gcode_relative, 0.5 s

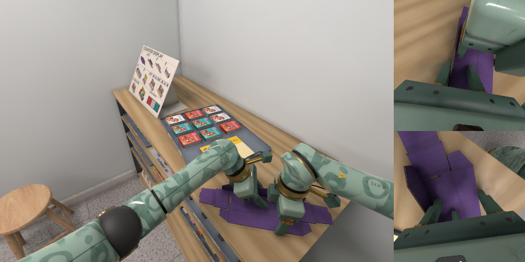R 465 -182 14, 2 -1 -100, -99 10 -2, 82. L 513 -148 18, -4 -64 -77, -100 9 -2, 38. Base. Head 7 36. Camera 162 10 514, 80 10 -59, 12 -99 0

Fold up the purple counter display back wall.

T1 G91 G1 X0.0 Y0.5 Z8.8 A-0.3 B-3.2 C0.1 S80.2
T2 G91 G1 X0.0 Y0.0 Z0.0 A0.0 B0.0 C0.0 S35.8
